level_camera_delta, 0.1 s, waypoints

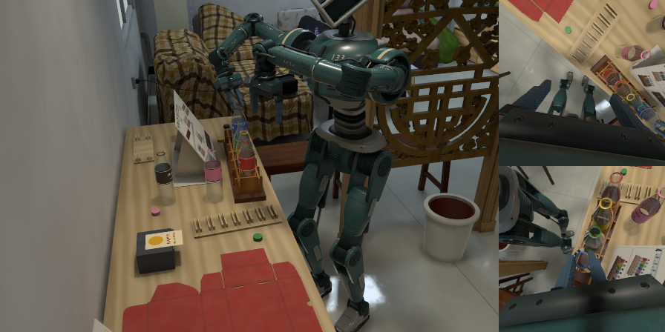R -75 690 1772, 34 85 -40, -76 0 -65, 25. L 31 591 1423, 0 100 0, -62 0 79, 110. Base. Camera 971, -2 48 88, 100 4 0

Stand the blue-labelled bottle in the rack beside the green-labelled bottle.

R500530500501502500495 L500500500 B500500500
